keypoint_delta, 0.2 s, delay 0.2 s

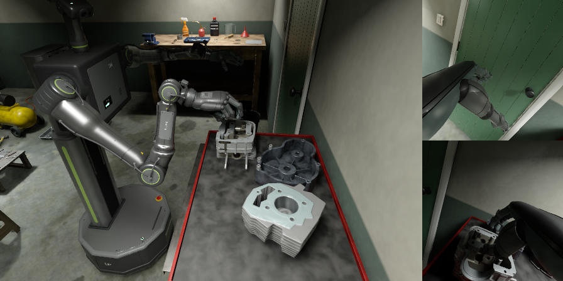R 61 450 818, 52 84 14, 85 -49 -18, 43, tips 18 25 148, 28 86 149, 7 87 149, -12 48 79, -26 46 71. L 127 454 1483, 62 47 -63, -77 18 -62, 114, tips 18 13 147, 25 -124 148, 5 -124 149, -15 -125 145, -33 -123 122. Camera 600, -2 56 83, 100 3 0

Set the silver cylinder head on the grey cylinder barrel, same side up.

R498540504493502502502499502t500500500i500500500m500499500r500500500l500500500 L500500500500500501500500501
